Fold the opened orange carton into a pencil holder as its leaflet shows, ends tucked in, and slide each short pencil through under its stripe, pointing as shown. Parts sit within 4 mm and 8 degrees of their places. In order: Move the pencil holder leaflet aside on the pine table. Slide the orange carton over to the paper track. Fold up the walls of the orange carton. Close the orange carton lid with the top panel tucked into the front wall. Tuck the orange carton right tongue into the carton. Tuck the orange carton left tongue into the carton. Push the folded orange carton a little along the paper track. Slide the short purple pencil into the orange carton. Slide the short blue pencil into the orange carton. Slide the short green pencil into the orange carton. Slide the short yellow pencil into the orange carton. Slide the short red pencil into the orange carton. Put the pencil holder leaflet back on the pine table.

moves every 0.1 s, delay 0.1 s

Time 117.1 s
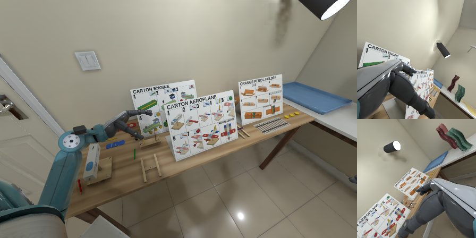C540 R622591279431509572572504569096t515488623i521606624m504606625e585609183 L468576335598518493490519402096t515512623i521394624m504394625e410611254 E525539

hold
R494497506497498497500t500506501i500494501m500494500 L500498501501500503500t500496501i500505501m500505500
R484493514493496493500t500511501i500489501m500488500 L501496503502500507500
R472487525489492489500t500511501i500488501m500488500 L501494506504500512500i500505501m500505500
R463483533486490486500t500512500i500488500m500488500 L501492508505500515500t500493500i500505500m500505500
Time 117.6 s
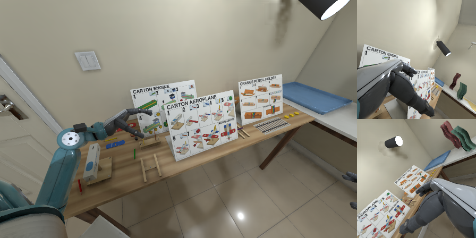C540 R617589282429518568569505572086t515496624i521597626m504598625e587607183 L468575336597524493488520403095t515508624i521399625m504398625e409610256 E525539

R458480538484489483500t500512500i500489500m500488500 L502490509507500518500t500494500i500505500m500505500
R454480540483488481500t500510501i500495501m500497500e544471537 L502488510508500521500t500495500i500504500m500505500
R453480541482487481500t500502500i500499500m500499500e541469553 L502488511508500523500t500495500i500504500m500505500
R454480541482488481500t500501500i500499500m500499500e532467567 L503488511508500523500t500494500i500505500m500505500
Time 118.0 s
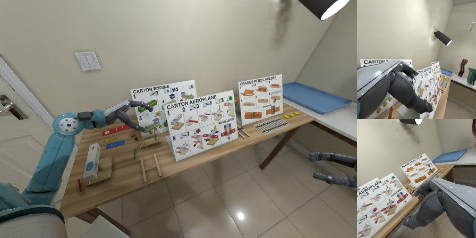C540 R599583298427550547557507582063t515509625i521586626m504588625e603598192 L468572340586550497482526405083t515502624i521405625m504404625e400603267 E525539

R455480541483488481500t501513499i500490499m500493499e520466578 L504488511508500523500t500494500m500505500
R453480541483488481500t500501500i500499500m500496500e506464587 L504487511508500523500t500494500i500504500m500505500
R451480542482488481500t500508500i500496500m500496500 L504488511508500524500t500494500i500505500m500505500
R450480543482487481500t499494500i500504500m500501501 L504488511509500524500t500495500m500505500
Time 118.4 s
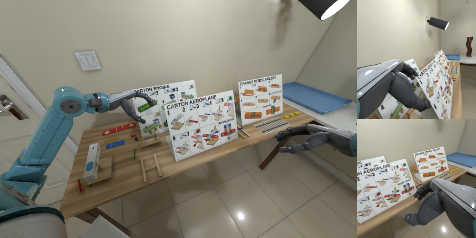C540 R580576314438576518545516588053t516514625i521582626m504584625e613584223 L469568345565576504472529409070t515495624i521410625m504410625e390589282 E525539

R450481541482487481500m500501500 L504488511509500523500t500495500i500505500m500505500
R451482539483488481500 L504489510508500522500t500495500i500505500m500505500
R453483538484489482500e458437557 L503491509507500520500t500495500i500505500m500505500e498451522
R456485536486489484500e455432545 L502492508506500517500t500496500i500505500m500505500e507471521
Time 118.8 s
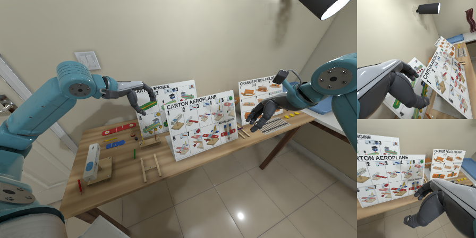C540 R561570329460591486535529589059t515510625i521584626m504584625e601563257 L470564349536592514462528412058t515489624i521417625m504416625e384566295 E525539

R461486533487490485500e446435535 L503493507505500515500t500496500i500505500m500505500e515490523
R467489528489492488500e440448527 L503495505505500512500t500496500i500505500m500505500
R472491523491493490500e437458517 L503495504504501510500t500496500i500505500m500505500
R481494515495495494500e452473508 L502496502502501507500t500496500i500505500m500505500
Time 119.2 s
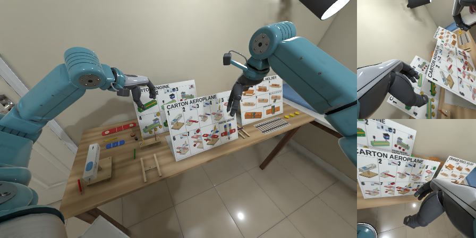C540 R547564341482592464530540587060t515509625i521584626m504584625e578537273 L470561352516596522456527414047t515484624i521422625m504422625e389558303 E525539

Lt500496500i500505500m500505500
Lt500496500i500505500m500505500
Lt500496500i500505500m500505500
Lt500496500i500505500m500505500
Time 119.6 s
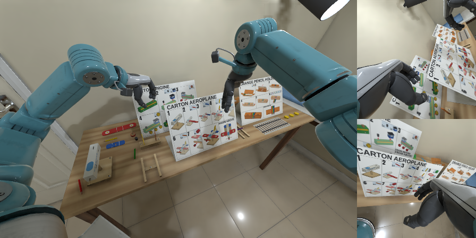C540 R544563344487591461529541587060t515509625i521584626m504584625e566530276 L470561353512597522455526415037t515480624i521429625m504428625e392559307 E525539

R499500500500500500500 Lt500496500i500505500m500505500
L500500500t500496500i500505500m500505500
Lt500496500i500505500m500505500
Lt500496500i500506500m500505500
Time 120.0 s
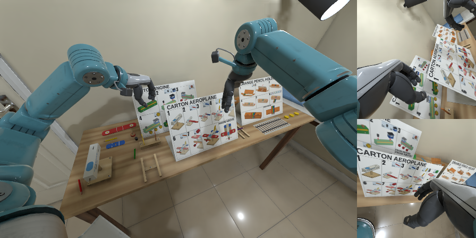C540 R544564344487591461529541587060t515509625i521584626m504584625e566530276 L470561353512597522455526415026t516475624i521435626m504434625e392559307 E525539

Lt500496500i500506500m500505500
Lt500495500i500506500m500505500
Lt499495500i500506500m500505500
Lt499495500m500505500
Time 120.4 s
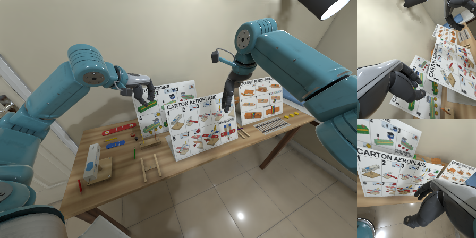C540 R544563344487591461529541587060t515509625i521584626m504584625e566530276 L470561353512597522455526415015t516470624i521442626m504440625e392559306 E525539

Lt500495500
Lt500495500
Lt500495500
Lt500496499i500503499m500502499 B501499501
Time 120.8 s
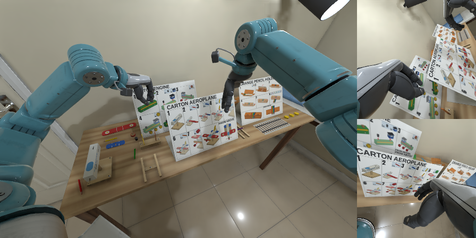C540 R544564344487591461529541587060t515509625i521584626m504584625e566530276 L470561353512597522455526415005t515465624i521445626m504444625e392559306 E525539

Lt500499500i500500499m499500500 B507494504
Lt500499500i500499500 B515487508
Lm500499500 B524479513
B532472518
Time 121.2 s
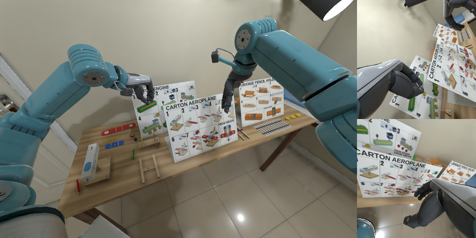C540 R544563344487591462529541587060t515509625i521584626m504584625e565530275 L470561353513597523455526415002t515462624i521445625m504445625e392559307 E525539

B539466522
B544462524
B547460526
B549458527
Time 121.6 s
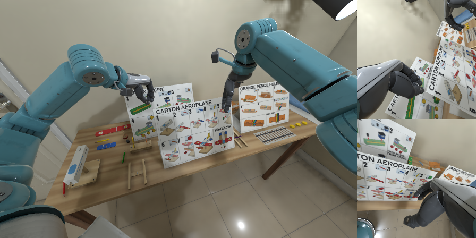C540 R544563344487591461529541587060t515509625i521584626m504584625e563530274 L470561353513597523455526415003t515462624i521444626m504444625e390559306 E525539

B549458527
B547460526
B544463524
B539467521
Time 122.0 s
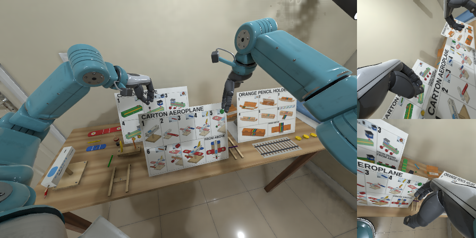C540 R544564344487591461529541587060t515509625i521584626m504584625e563530274 L470561353512597522455526415003t515462624i521444626m504444625e390559306 E525539

B532472518
B524479514
B516486509
R498499500 B507494504
